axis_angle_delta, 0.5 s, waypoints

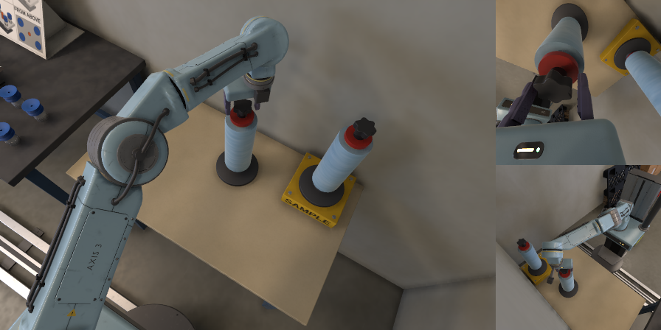R 742 13 1074, 1 -1 -100, 71 -71 1, 65. Camera 304 -171 1648, 43 18 -88, 50 -86 7

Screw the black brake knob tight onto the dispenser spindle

position: 0.8 3.3 0.0; rotation: -0.01 0.00 1.00 64.4
